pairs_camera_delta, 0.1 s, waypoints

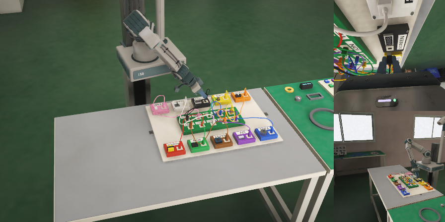R 206 -89 1992, 60 53 60, -24 -60 77, 15. Base. Camera 1241, 0 -79 -62

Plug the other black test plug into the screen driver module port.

position x=+0 y=+1 z=+2 grip=-15 | base forward=+0 left=+0 turn_left=+0.0
